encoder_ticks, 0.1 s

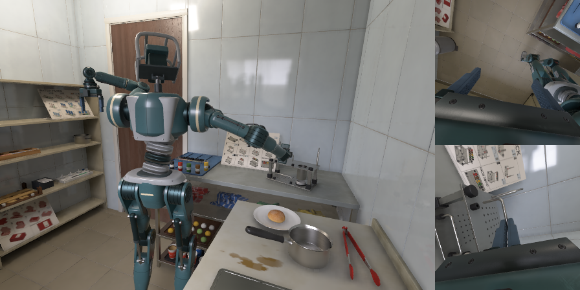R joints 110 126 -131 90 22 21 -36, 322 -682 200, 96 -20 -18, 16 -11 98, 4. L joints 110 0 58 122 55 104 47, 154 472 425, 0 0 -100, 0 -100 0, 110. Torso joints 479. Base. Camera -1005 -458 519, 97 14 -22, 15 -99 3
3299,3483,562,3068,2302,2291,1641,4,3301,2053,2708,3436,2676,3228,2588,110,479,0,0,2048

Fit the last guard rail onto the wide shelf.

3305,3482,557,3063,2301,2295,1639,0,3301,2053,2709,3436,2676,3228,2588,110,479,0,0,2048
